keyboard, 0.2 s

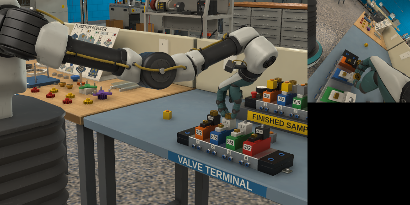R 227 398 1315, 1 100 0, -56 1 83, 18, tips 15 30 124, 24 63 125, 6 64 125, -10 40 60, -21 39 54. Base. Camera 513, 0 26 96, 100 1 0

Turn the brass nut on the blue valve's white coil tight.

> d1 e5 x15 thumb 0 -2 1 middle 0 1 0 ring 0 1 -2 little 0 0 -1
